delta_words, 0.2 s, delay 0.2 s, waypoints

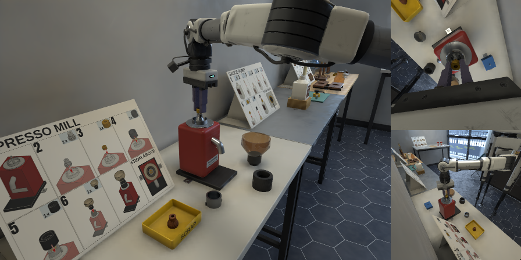R 12 239 765, 0 100 -1, -60 0 80, 20. Camera 471, 0 38 93, 100 1 0

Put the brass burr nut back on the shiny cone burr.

R down 2 cw 27 close 20
